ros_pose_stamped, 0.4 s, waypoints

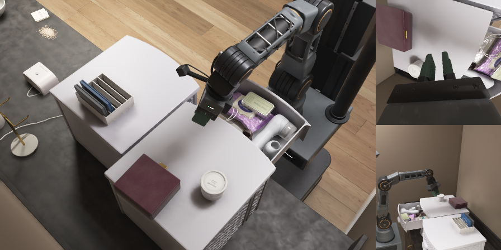R 479 -41 426, 33 -21 -92, -87 -45 -21, 19. Camera 932 336 1287, -40 -37 -84, -68 74 -1
pose: {position: {x: 0.4788, y: -0.0412, z: 0.4259}, orientation: {x: 0.826, y: -0.527, z: 0.200, w: 0.001}}
gripper: {position: 0.0187}

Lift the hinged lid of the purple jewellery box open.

pose: {position: {x: 0.5472, y: -0.0434, z: 0.3883}, orientation: {x: 0.735, y: -0.639, z: 0.171, w: -0.149}}
gripper: {position: 0.0000}
